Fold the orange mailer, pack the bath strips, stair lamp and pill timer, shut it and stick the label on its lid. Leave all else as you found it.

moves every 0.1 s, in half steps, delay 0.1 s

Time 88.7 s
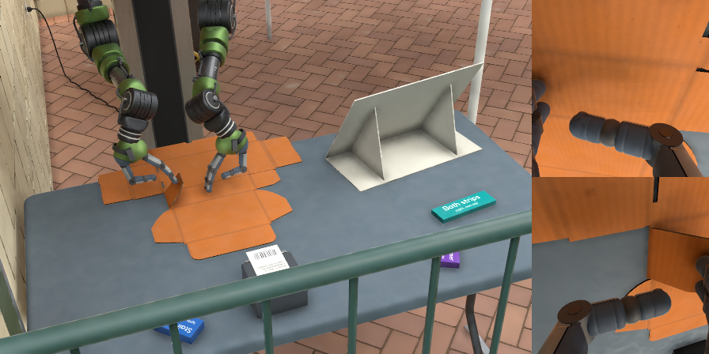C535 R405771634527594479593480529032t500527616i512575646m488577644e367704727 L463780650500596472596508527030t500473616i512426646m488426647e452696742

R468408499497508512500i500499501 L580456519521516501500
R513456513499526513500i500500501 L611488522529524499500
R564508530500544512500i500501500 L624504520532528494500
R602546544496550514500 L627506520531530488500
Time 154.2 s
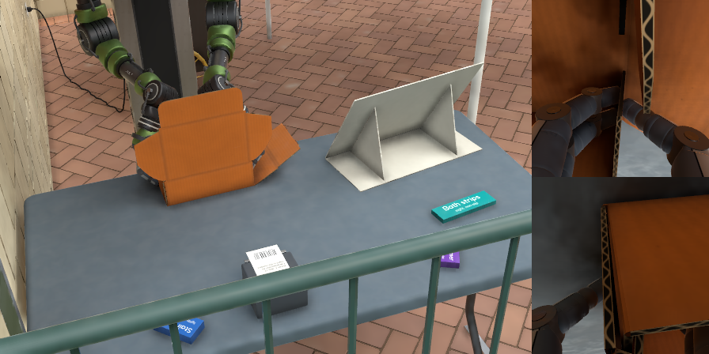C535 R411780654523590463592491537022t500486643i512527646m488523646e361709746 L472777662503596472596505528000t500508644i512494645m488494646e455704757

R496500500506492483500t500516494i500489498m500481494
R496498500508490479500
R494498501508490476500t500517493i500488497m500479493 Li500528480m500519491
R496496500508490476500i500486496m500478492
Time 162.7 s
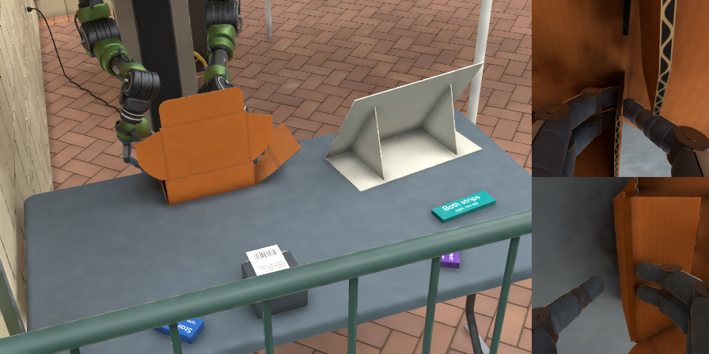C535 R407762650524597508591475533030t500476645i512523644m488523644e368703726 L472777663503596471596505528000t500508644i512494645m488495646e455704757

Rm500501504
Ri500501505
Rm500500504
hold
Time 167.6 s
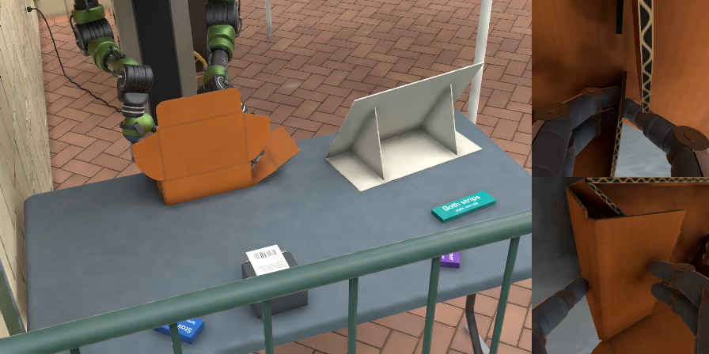C535 R414764655546588485583464541056t500462645i512535647m488536646e359709745 L472777662503596472596505528000t500507644i512494645m488494646e455704757

Ri500499500
R503510499499502506500
Ri500499501
hold
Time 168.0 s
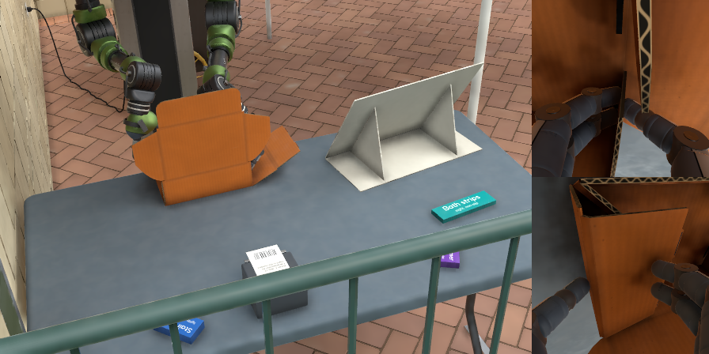C535 R414764655540590483586469540057t500463645i512537646m488536646e360709744 L472777662503596472596505528000t500507644i512494645m488494646e455704757

hold
R499518502494506513500t500505500i500495501m500495500
R496528502491508523500
R496538502488512530500t500505500i500495501m500495500
R493548503489512533500t500499500i500495501m500495500
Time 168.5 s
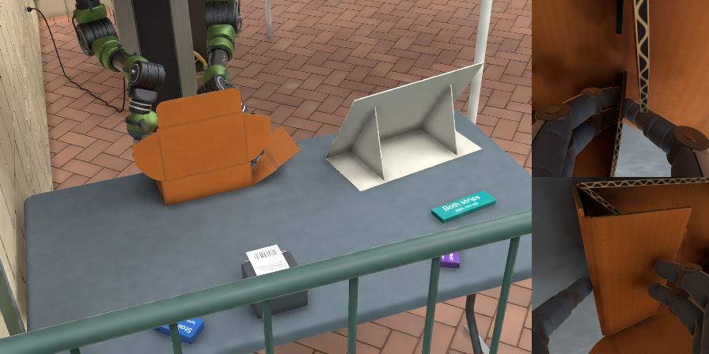C535 R414764655535591480588475539053t500466646i512540645m488532646e361709744 L472777662503596472596505528000t500507644i512494645m488494646e455704757

R492568505488512528500i500494502m500495500 Lt500478489i500528480m500521489
R489586507487508520500i500498504m500495500
R500504496502500501500i500498505m500496501 L502504497500500500500
R500500496506498501500m500496501
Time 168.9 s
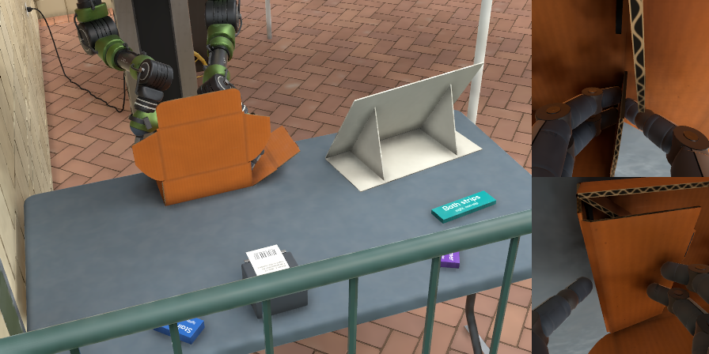C535 R414764655529592473591482537056t500465646i512543641m488532646e362708744 L472777662503596471596505528000t500508644i512494645m488494646e455704756

Ri500498505m500495500
R504504498m500494500
Rm500495500
Ri500499501m500495500
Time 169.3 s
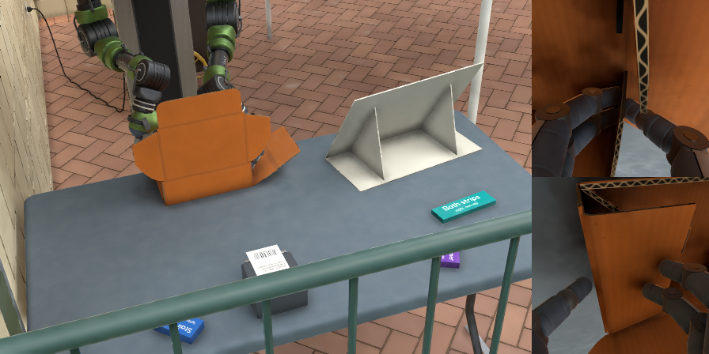C535 R414764654531592477590479537053t500465646i512543645m488527647e362709743 L472777662503595470596505528000t500508644i512495645m488494646e455705758

Rm500494500
hold
Rm500494500
Rm500493499
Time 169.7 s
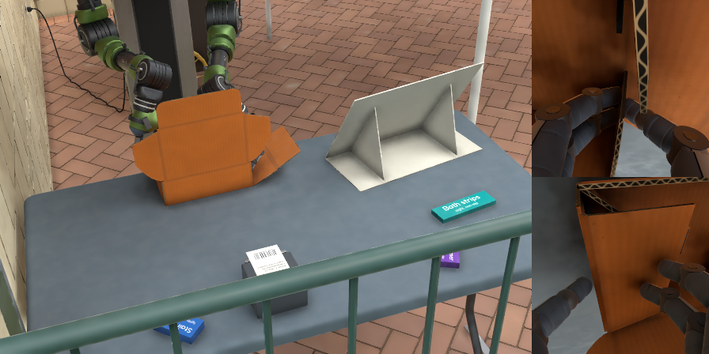C535 R414763654530593477591480537052t500465646i512542646m488525647e362709743 L472777662503595470596505528000t500508644i512495645m488494646e455704758

hold
hold
hold
hold
hold
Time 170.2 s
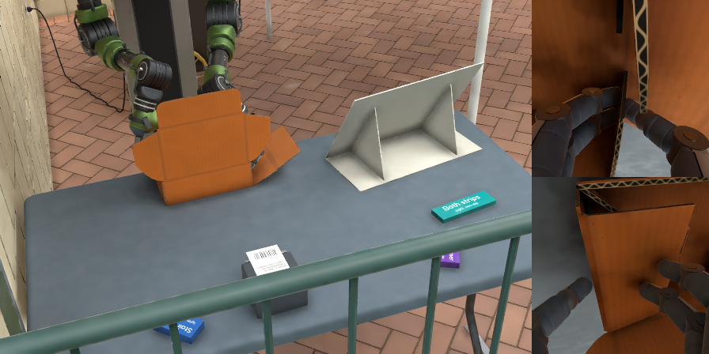C535 R414763654530592476591480537052t500465646i512542646m488525647e362709743 L472777662503595470596505528000t500508644i512495645m488494646e455704758

Rt500504500i500497501m500496499
Rt500508499i500493501m500492498
Rt500513497i500489500m500489497
Rm500489497
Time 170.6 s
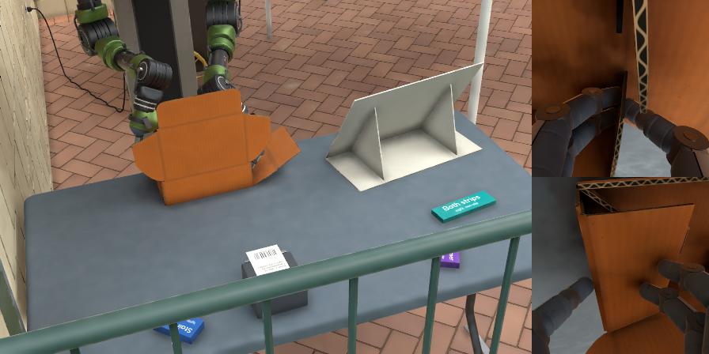C535 R414763654530592476591480537049t500467645i512542646m488524647e362709743 L472777662503595470596505528000t500508644i512495645m488494646e455704758

Rt500511497i500488499m500489497
Ri500488500 Lt500477488i500527481m500521489
hold
hold
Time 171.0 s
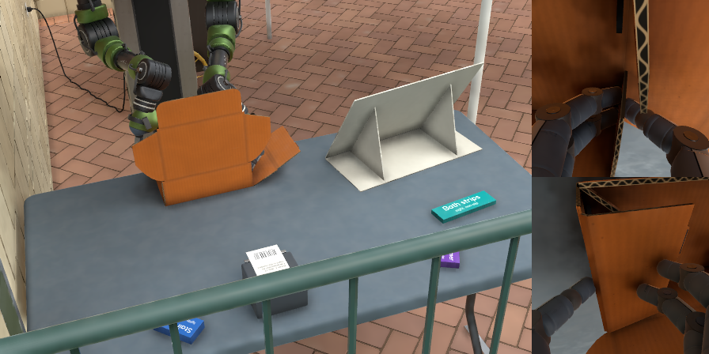C535 R414763654530592477591480537046t500469645i512541646m488522646e362709743 L472777662503595470596505528000t500508644i512495645m488494646e455704758

R498506499509504494500t500506499i500492500m500495499 L500508500
R501504498518502486500t500489503i500505503m500515504 L500510500
R503502499526490492500t500472503i500520502m500533503 L500514500
R505500503527472502500t500465500i500528500m500539501 L502516501
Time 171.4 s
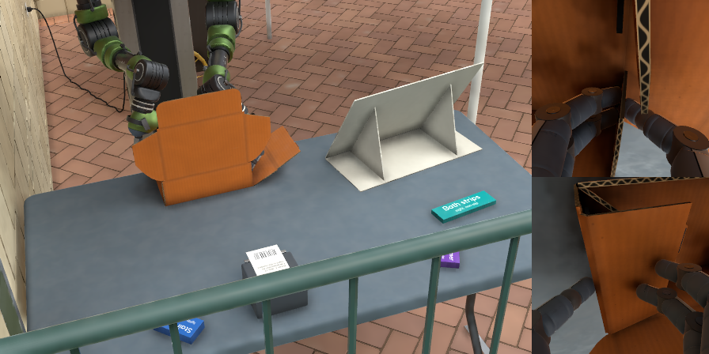C535 R414763654534592480590475535047t500467646i512540647m488523647e362708742 L472777662503595470596505528000t500508644i512495645m488494646e455704758

R504496509518460509500t500473498i500521498m500538495 L502516501
R502496513509456508500i500511498m500523496
R499498516501456506500t500494498i500504499m500510498 Lt500473483i500520490m500523488
R497498517495458504500t500497499m500501500
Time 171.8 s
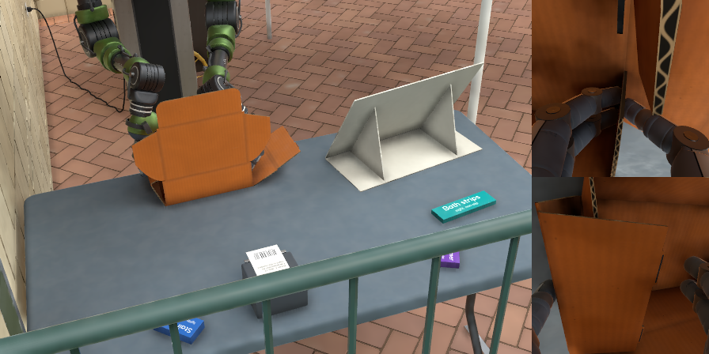C535 R415763656534594498583472549119t500432646i512567647m488568646e364707738 L472778662503595470596505528000t500508644i512494645m488494646e455704758

R497500517492458502500m500498500
R496500518491458499500
R494498517491458499500m500499500
R491500518494458499500t500502500
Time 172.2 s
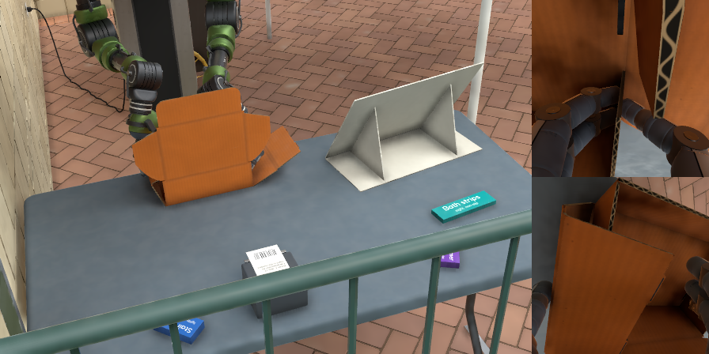C535 R414763659532595503568475568123t500428645i512568647m488568646e362708742 L472778662503595470596505528000t500507643i512493645m488493646e455704758

R491498515492460497500
R489500517491460495500t500503501
R488500516491460492500t500503501
R487500518492460490500t500504502
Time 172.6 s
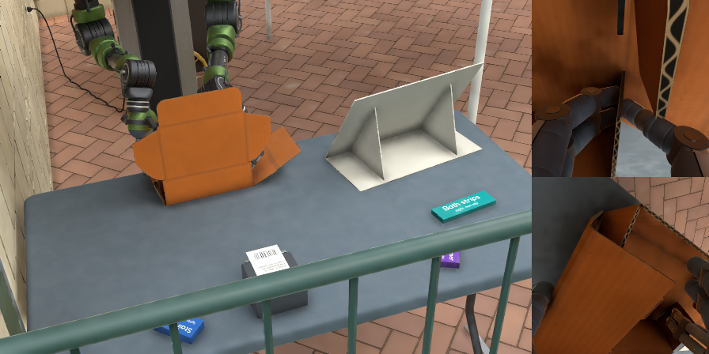C535 R412763662532594507550477584123t500428644i512568647m488568646e358709746 L472778662503595470596505528000t500507643i512493645m488494646e455704757

R485500517492458490500
R483500516494458491500t500505502
R483500513494460491500
R484502514494464494500t500505502
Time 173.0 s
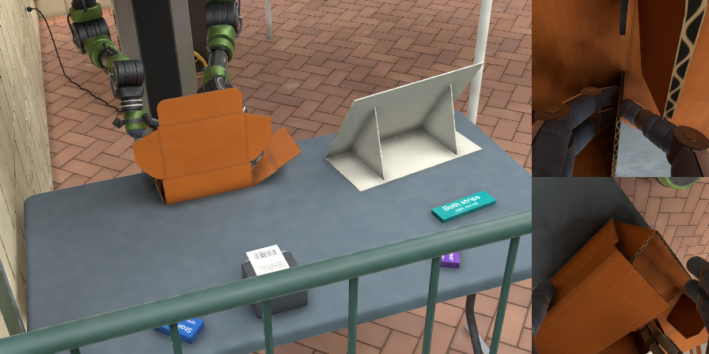C535 R410763664535593510527479594122t500429645i512568647m488568646e355710751 L472778662503595470596505528000t500507643i512493646m488494646e455704757

R488502511492470497500t500505501
R494506513489476503500t500505501
R499510513482486510500
R506516513474496515500
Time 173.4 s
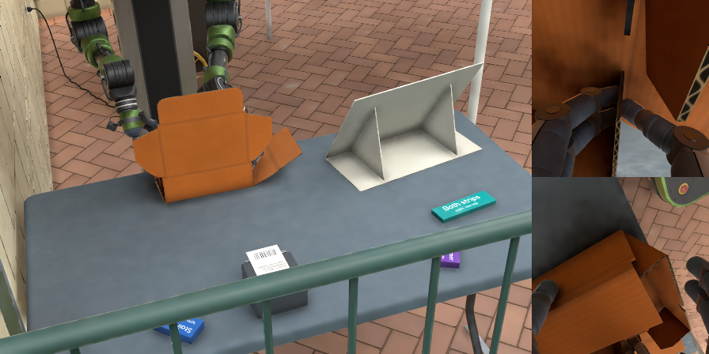C535 R407763666534593513509483598119t500432646i512568647m488568646e353710754 L472778662503595470596505528000t500507643i512493646m488494646e455704757

R511520512469504516500
R513520510467510515500t500502501
R517514506474518515500t500501501
R522508502483526513500
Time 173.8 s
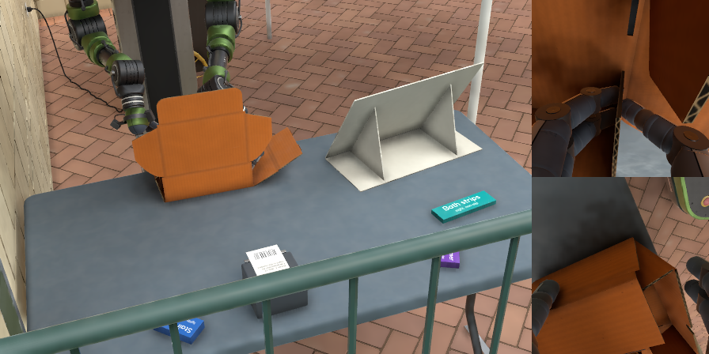C535 R407767668526597497511500599119t500433646i512568647m488568646e350711760 L472778662503595470596505528000t500507643i512493646m488494646e455704757

R527504498492532509500t500501500
R528500496496536502500t500501500
R529500495498538499500
R528498494499538494500
